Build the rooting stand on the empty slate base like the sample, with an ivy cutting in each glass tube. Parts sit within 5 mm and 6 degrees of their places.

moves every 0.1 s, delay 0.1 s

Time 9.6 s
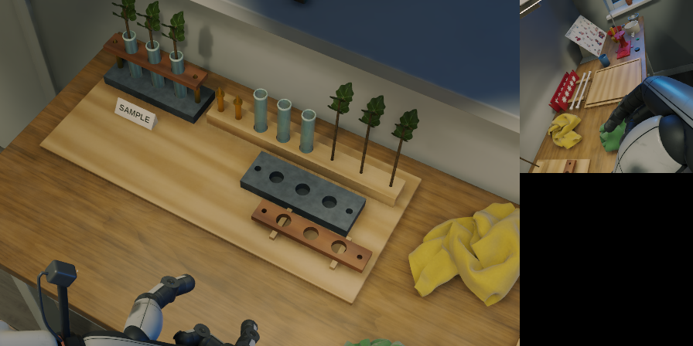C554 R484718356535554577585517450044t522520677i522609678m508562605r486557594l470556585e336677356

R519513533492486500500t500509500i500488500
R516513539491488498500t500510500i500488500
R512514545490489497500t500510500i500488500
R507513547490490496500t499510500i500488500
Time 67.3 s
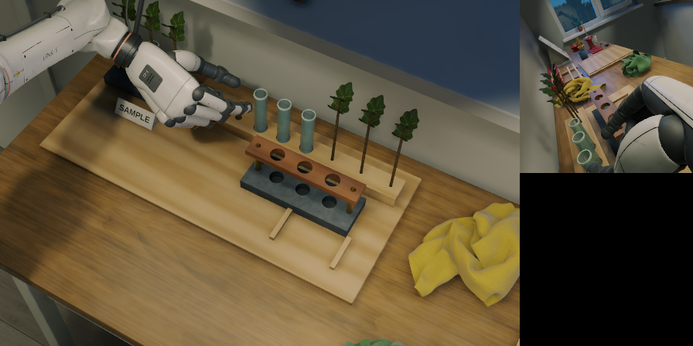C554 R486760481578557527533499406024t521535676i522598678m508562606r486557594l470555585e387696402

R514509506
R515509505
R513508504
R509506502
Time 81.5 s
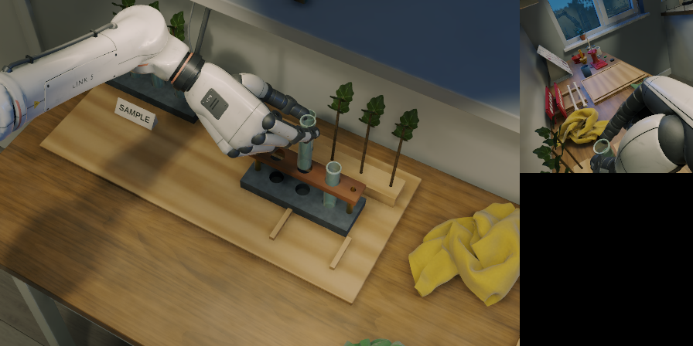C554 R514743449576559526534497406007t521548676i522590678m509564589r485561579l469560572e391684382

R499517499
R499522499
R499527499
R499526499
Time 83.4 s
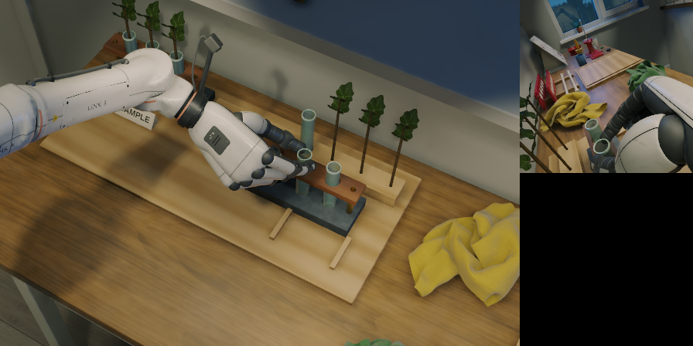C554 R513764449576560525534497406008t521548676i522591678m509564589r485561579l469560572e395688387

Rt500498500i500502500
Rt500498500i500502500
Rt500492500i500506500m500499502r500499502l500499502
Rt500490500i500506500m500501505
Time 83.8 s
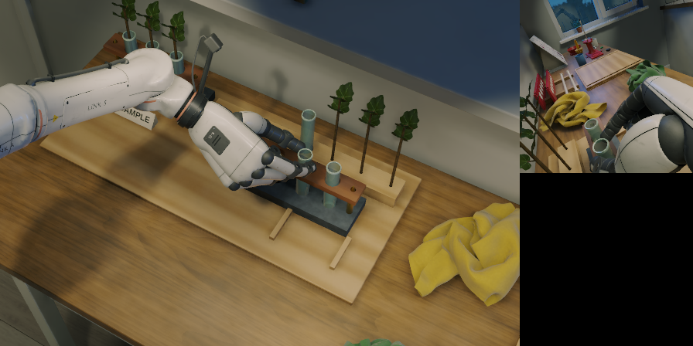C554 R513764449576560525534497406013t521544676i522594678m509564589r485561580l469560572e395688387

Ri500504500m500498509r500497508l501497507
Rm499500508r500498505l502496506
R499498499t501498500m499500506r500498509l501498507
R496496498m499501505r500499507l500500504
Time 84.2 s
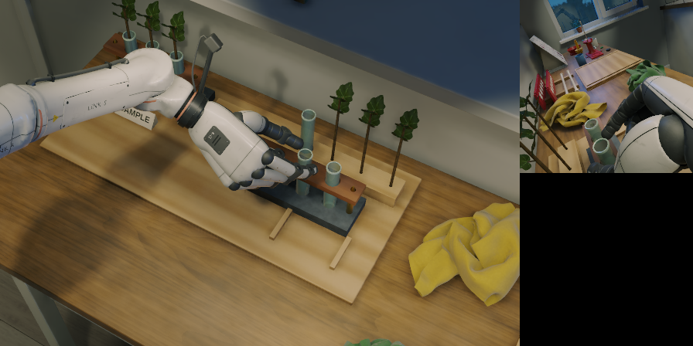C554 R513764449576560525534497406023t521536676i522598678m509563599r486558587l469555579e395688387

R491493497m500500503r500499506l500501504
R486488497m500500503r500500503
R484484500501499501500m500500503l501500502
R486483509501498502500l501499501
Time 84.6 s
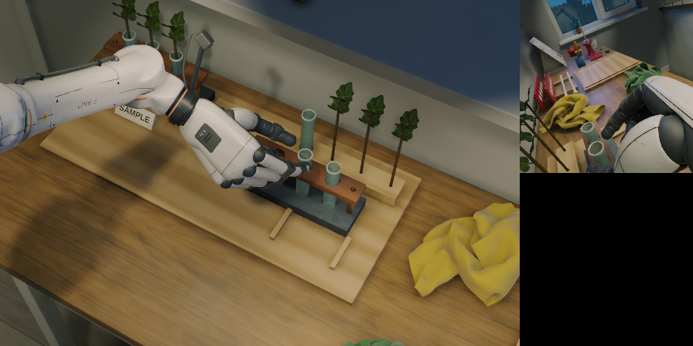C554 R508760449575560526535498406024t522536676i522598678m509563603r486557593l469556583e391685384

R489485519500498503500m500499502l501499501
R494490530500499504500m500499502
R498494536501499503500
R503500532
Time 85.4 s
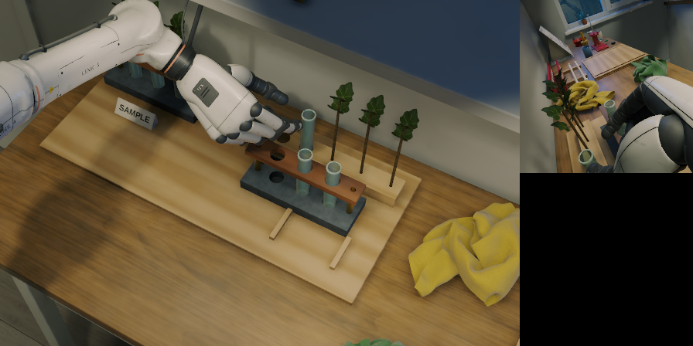C554 R508758469572564528537500407023t522535676i522598678m509562605r486557594l470555584e394693395

R501500499500499500500
hold
hold
hold
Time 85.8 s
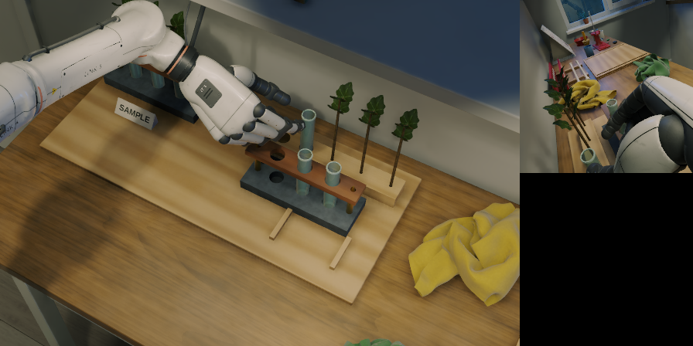C554 R508758468572564529537500407023t522536676i522598678m509562605r486557594l470555584e395693395

R500499500
R502501501
R505504502
R509507503501500500500
R511510504
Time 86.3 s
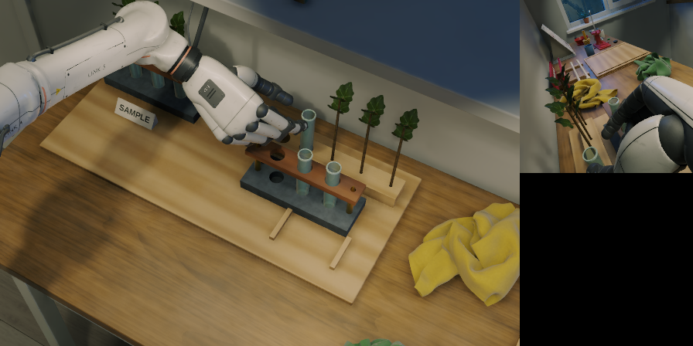C554 R511760470571564529537500407023t522535676i522598678m509562605r486557594l470555584e396695397

R511510504
R510508503
R507506502
R505504501t500501500i500498500
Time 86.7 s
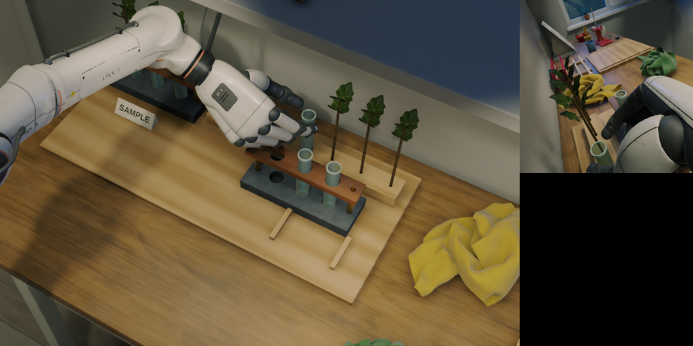C554 R515765472571564529537501407023t522536676i522598678m509562605r486557594l470555584e399699399

R503502500t500503500i500496500
R501500500
Rt500503500i500495500
Rt499503501i499495500
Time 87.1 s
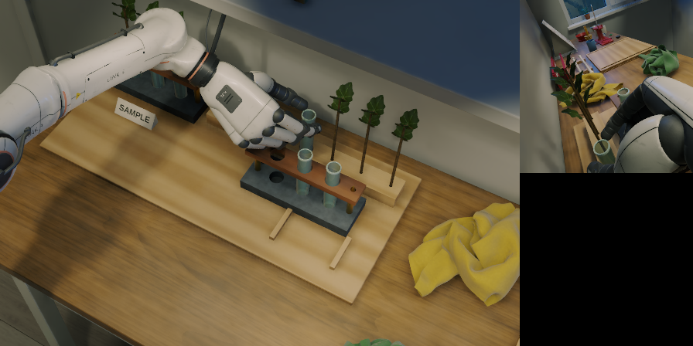C554 R516765472571564529537501407018t522538676i522595678m509562605r486557594l470555584e400699400

Ri499495500
Rt500503500i500495500
Rt500505500i500494500
Rt500506500i500494500
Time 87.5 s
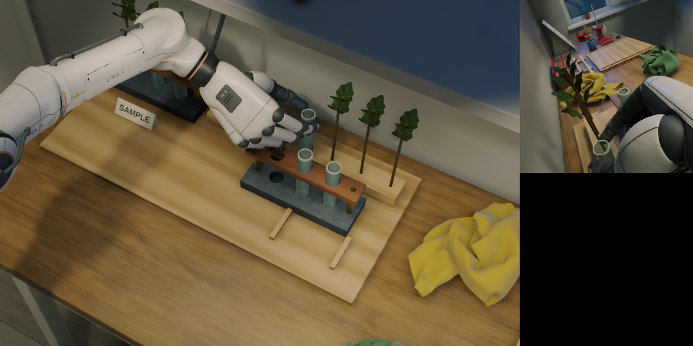C554 R516765472571564529537501407010t521543677i522588678m509562605r486557594l470555584e400699400

Ri501494500
Rt500502499i500497499
Rt500505498i501494498m500500498r500500498l500500498
Rt501510497i501491497m500499495r500500496l501501496
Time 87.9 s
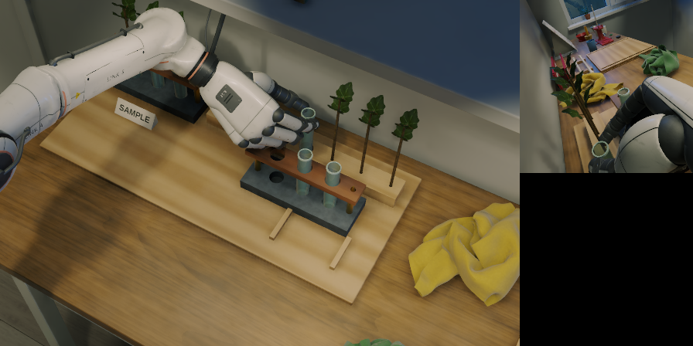C554 R516765472571564529537501407009t521543677i522586678m509562605r486557593l470555583e400699400

R500498499i501491497r500500496
R499494499t501511497i502490497m500500495r500500496l501501496
R499488499m500500495r500500496l501501497
R499481500r500501496l501501497
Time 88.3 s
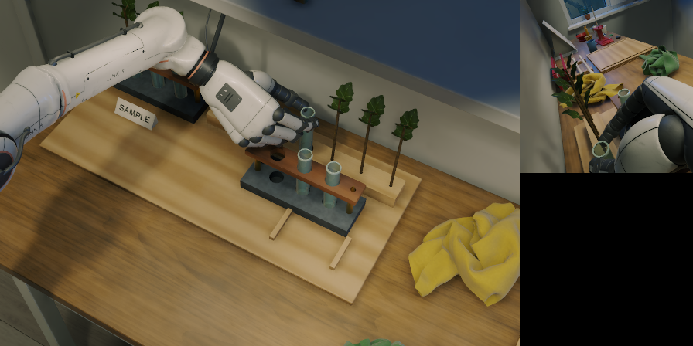C554 R516762472571564529537500407008t521544676i523585678m509562598r486557587l470557578e400699399

R499475499i501490497m500500496r500501496l500501497
R496471497m500500496r500501496l500501497
R492468495
R486463490501500500500m500500496r500501496l500501497
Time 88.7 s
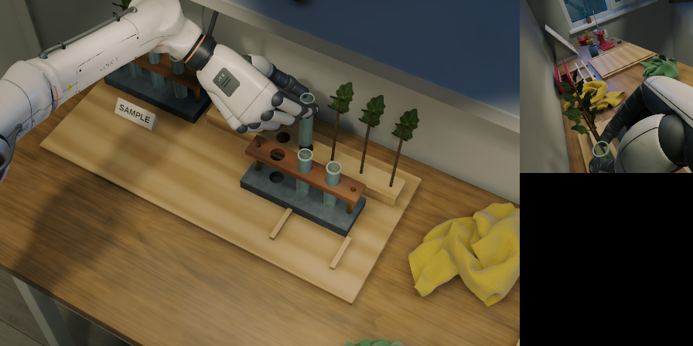C554 R514749471571564529537501407008t521544676i522585678m509562594r486558583l470558575e397695397

R481461483m500500496l500501497
R479466475501500500500
R479477472m500501497r499502498
R483491473
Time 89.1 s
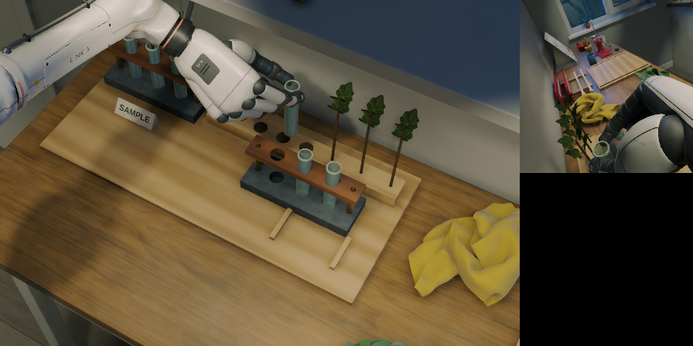C554 R505737461571563531538502408008t521544676i522585678m509563590r486559580l469559572e390685385

R487502477
R492508484
R496508491
R499506496
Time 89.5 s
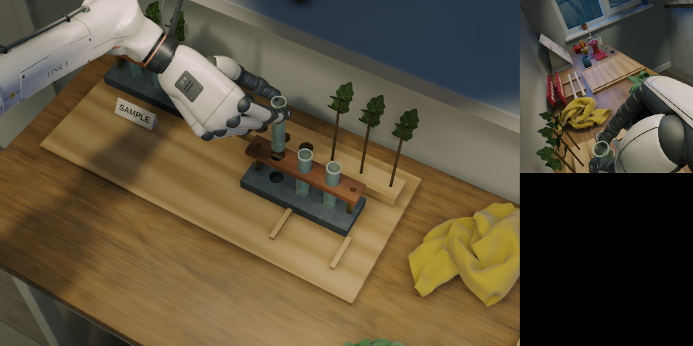C554 R502740455571563530538502407008t521544676i522585678m509563589r486560580l469559572e386681380

hold
hold
hold
R499503499501500501500
R499508500
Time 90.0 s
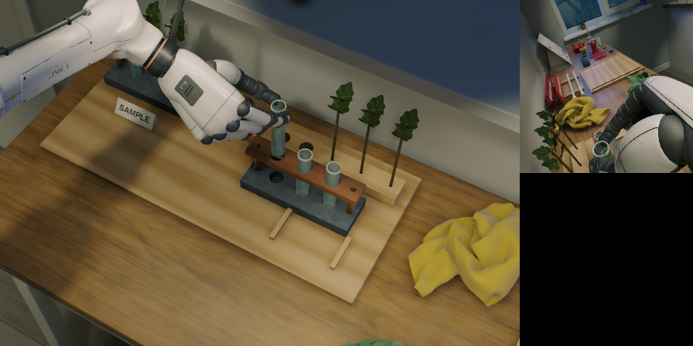C554 R502740455571563530537502407008t521544676i522585678m509563589r486560580l469559572e386681380

R499513500
R499518499
R499523499
R499528498
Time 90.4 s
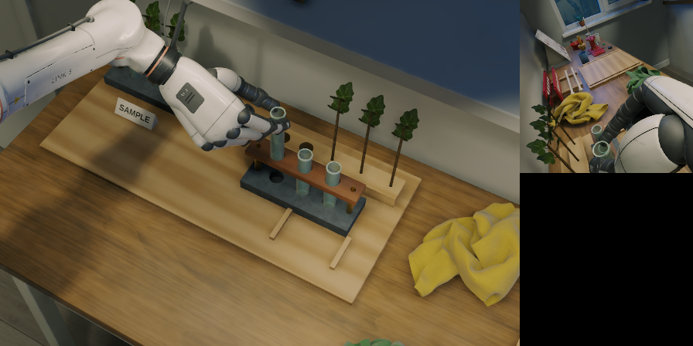C554 R502748455571564531537503407008t521544676i522585678m509563589r486560580l469559572e387682381

R499528499
R499525499
R499518499
R499513498
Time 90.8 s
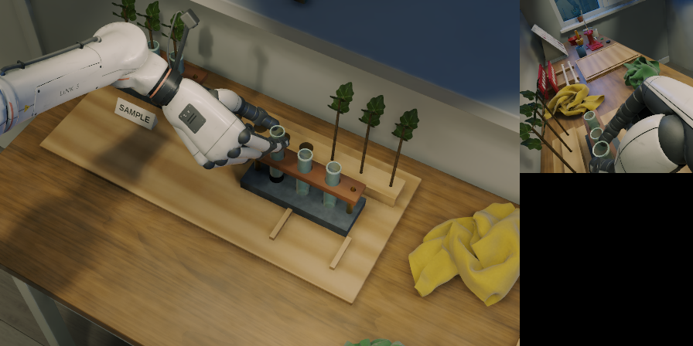C554 R502760455571564531537503407008t521544676i522585678m509563589r486560580l469559572e389684384

R499511498
R499509499
hold
R499500499
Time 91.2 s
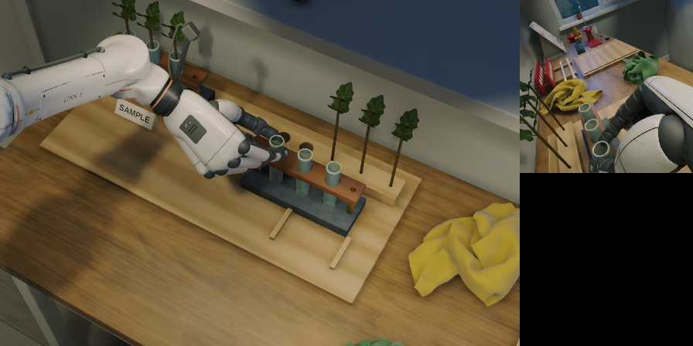C554 R502764455571564531538503407008t522544676i522585678m509563589r486560580l469559572e390685385

hold
hold
R500499499t501505499i501495499
Rt499500500i500499500
Rt500499500i500501500
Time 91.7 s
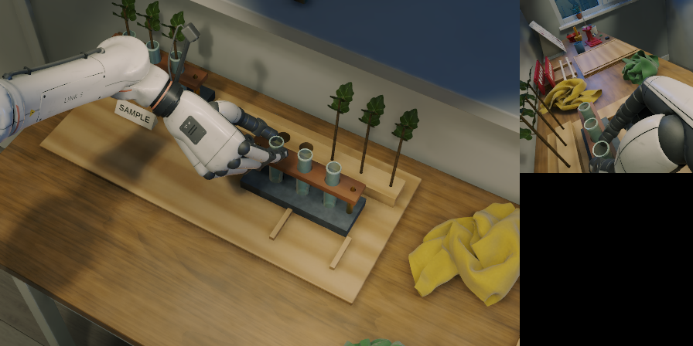C554 R502764455571564531538503407009t522544676i522586678m509563589r486560580l469559572e390685385

Rt500498500i500501500
Rt500498500i499502500
Rt500498500i499503500
R499498499t500492500i499510500m500501505r500500504l501498504
Rt500493500i500510500m500499506r500498505l500498504
Rt500495500m500499511r501496506l501497508
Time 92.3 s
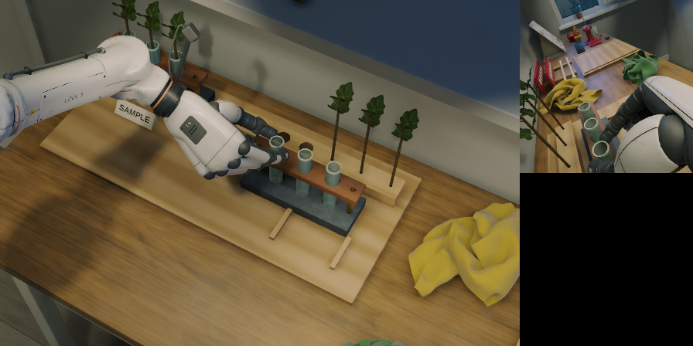C554 R502764455571564531537503407019t521538677i521593678m509563591r486560582l469558574e390685385

R500499499t500499500m500499505r500498508l501498506
Rm500500503l501500505
R497497498m499500503r500501505l500501504
R493494496t500502500i499497500m499500507r500500504l501500504
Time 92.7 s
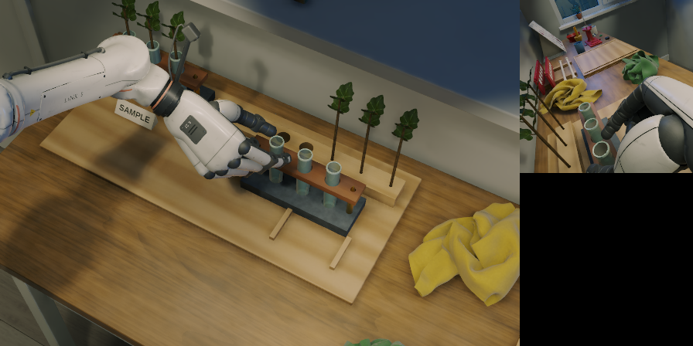C554 R502764455571564531537503407024t521535677i522598678m509562598r486557590l470556582e389685385

R490487492t500508500i500492500
R489481489t500512500i500486500
R495473483t500512500i500493499
R504468476t500504500i500493499
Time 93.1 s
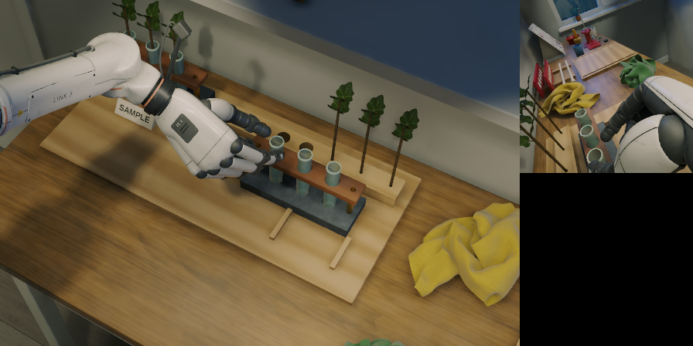C554 R498758451571564531538503407010t521544677i522589679m509562605r486557594l470556585e385680378

R516468472t500503500
R525469471t500501499i500495499m500500499r500500499l500500499
R531471471500498500500t500500499i500501500m500499500r499500500
R532476473500494499500t500501500i500499500r499500500
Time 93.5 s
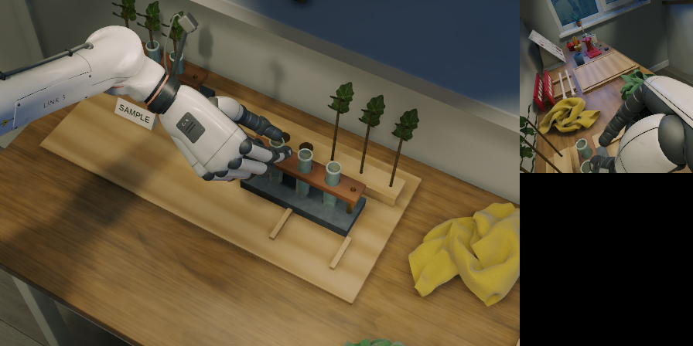C554 R506744440570564531538503408003t521548676i522583677m509562605r486557593l470556585e384677369

R532481476500489499500t500505499i500497499m500500499r500500499l500500499
R530486480500485499500t501509498i501492498m500499495r500500496l501500496
R527489483501483499500t500499501i500502501m500500499r500500499l501500500
R524491486501483498500t500498501i500503501m500500502r500500502
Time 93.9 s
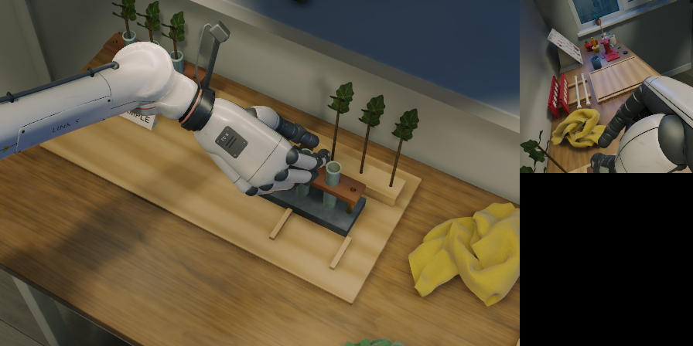C554 R520737431564564544555503416000t522554675i523579676m509561602r486557591l470556582e383675361

R524494487501483498500t499495502i499505502r500500503
R523496489501482499500l500500501
R521498491501484499500t500499500
R518498493501486499500
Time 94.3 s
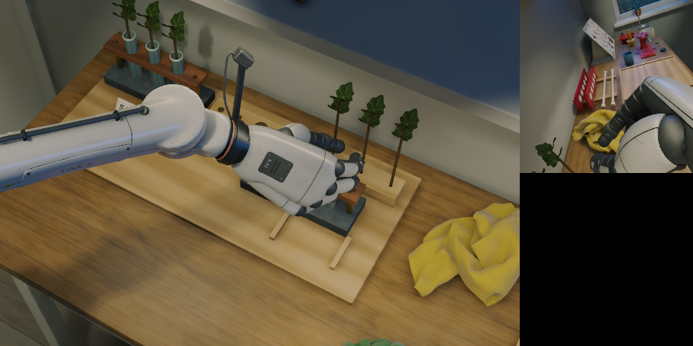C554 R531734426549562561577503436003t521549677i522584679m509562605r486557593l470556584e384674357

R515499495501488499500
R513499496501490499500
R509500498501492499500
R508500498501494499500
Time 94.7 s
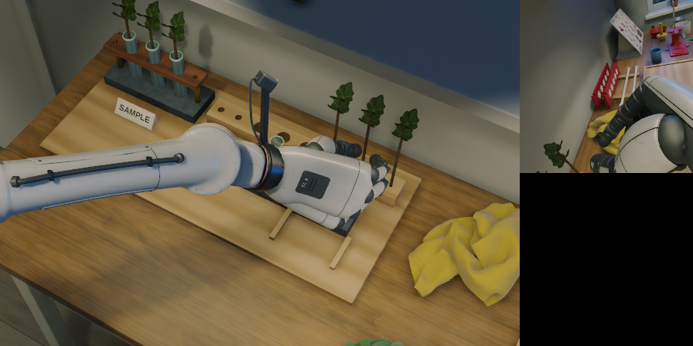C554 R536734425540561568585503448002t521549677i522584679m509562605r486557593l470556584e388675356

R508500498500495500500
R507501498500494500500
R507500498501494499500
R509501497501494499500
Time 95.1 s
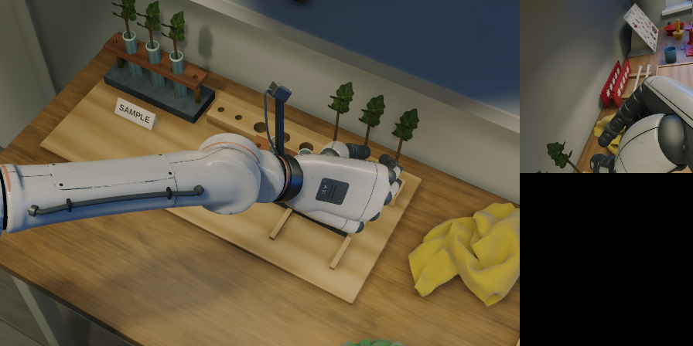C554 R540735425534561572590503456003t521549677i522584679m509562605r486557593l470556584e392676356

R509502499500493499500
R510503499500492499500
R510502500501492499500
R511502501501491499500
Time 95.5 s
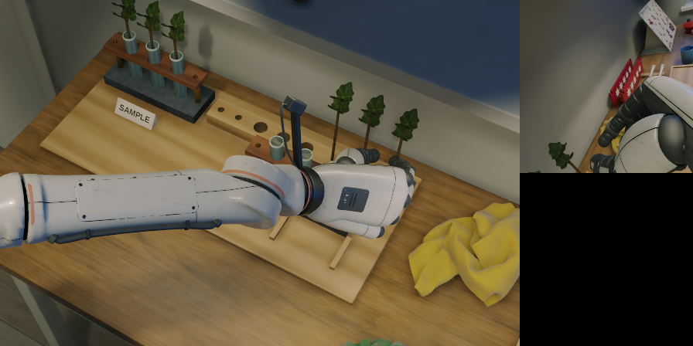C554 R545736424525560576594502467003t521549677i522584679m509562605r486557593l470556584e399679356

R516505503501488499500
R520510505501484499500
R521514508501483499500
R519516512502483498500
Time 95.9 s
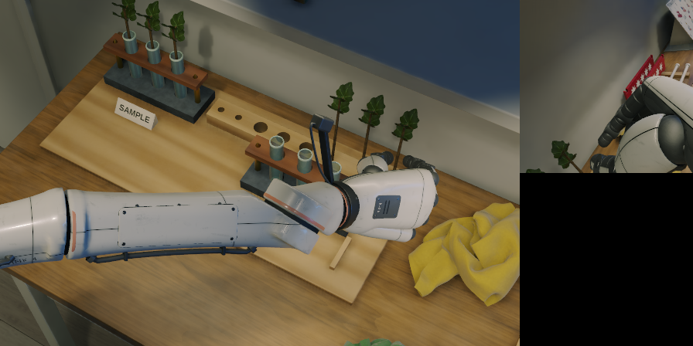C554 R552741427508559580599502489003t521549677i522584679m509562605r486557593l470556584e413687356

R516519516502483498500
R513522520502485499500
R508521522502489499500
R503519521501493499500
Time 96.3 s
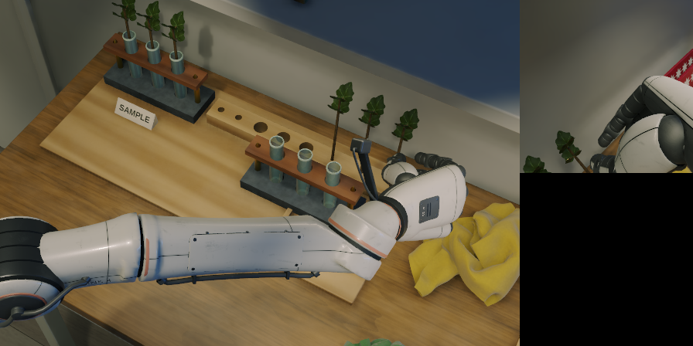C554 R557749434492558581600501510003t521549677i522584679m509562605r486557593l470556584e429701358

R500513516
R498507509
R498502504
R498500501
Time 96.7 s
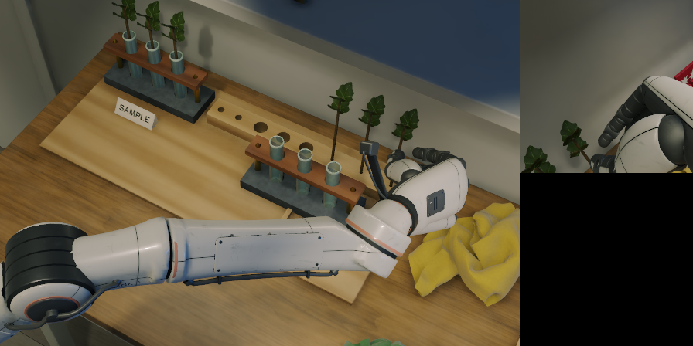C554 R557754440489558581599500514003t521549677i522584679m509562605r486557593l470556584e432704360

hold
hold
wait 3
R498498500
hold
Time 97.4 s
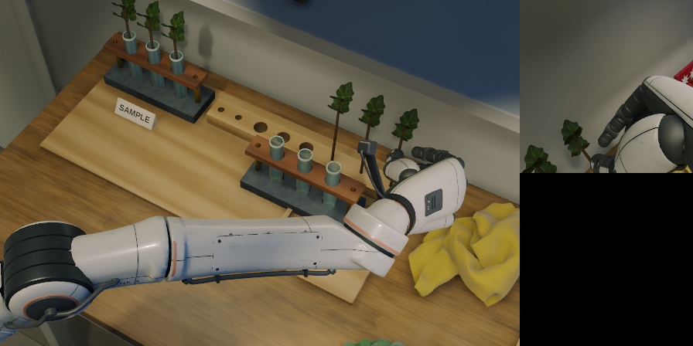C554 R557754440489558581599500514003t521549677i522584679m509562605r486557593l470556584e431703360

hold
hold
R498502501
R497505504
R496508509
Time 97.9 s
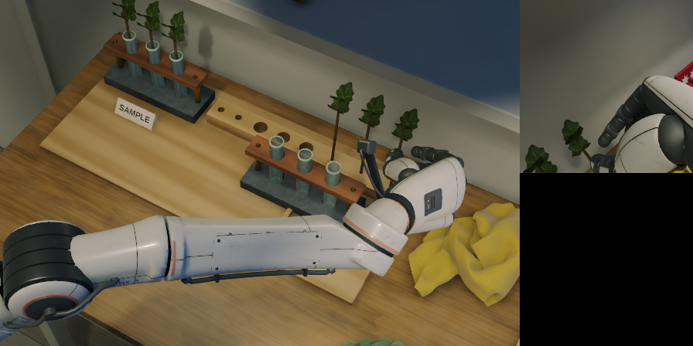C554 R557755441489558581599500514003t521549677i522584679m509562605r486557593l470556584e431703360

R496509513
R496510513
R497509511
R498505508
